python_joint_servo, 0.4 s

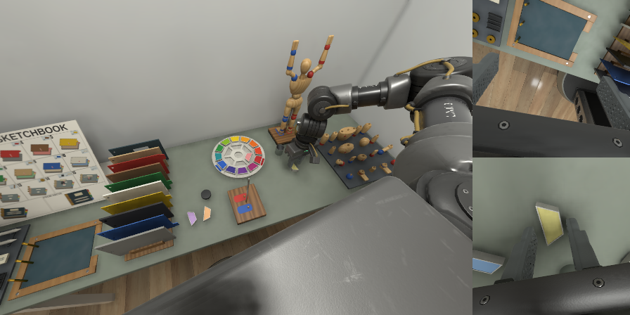R joints 89 65 -115 116 -67 -11 140, 396 -429 40, 0 0 -100, 3 100 0, 34. L joints -29 136 22 111 -60 31 140, 456 439 310, 0 0 -100, 0 -100 0, 110. Torso joints 690. Base. Head -25 53. Camera 117 -31 638, 54 -25 -80, -42 -91 0
right.servo_j([1.560, 1.130, -2.006, 2.018, -1.165, -0.191, 2.446])
right.gripper.move(0.034)
left.servo_j([-0.501, 2.379, 0.384, 1.938, -1.044, 0.539, 2.449])
left.gripper.move(0.110)
torso.move(0.690)
base.move(0.000, 0.000, 0.000)
head.move(-0.434, 0.927)

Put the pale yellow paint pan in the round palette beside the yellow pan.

right.servo_j([1.521, 1.120, -2.011, 1.993, -1.130, -0.211, 2.424])
head.move(-0.433, 0.927)
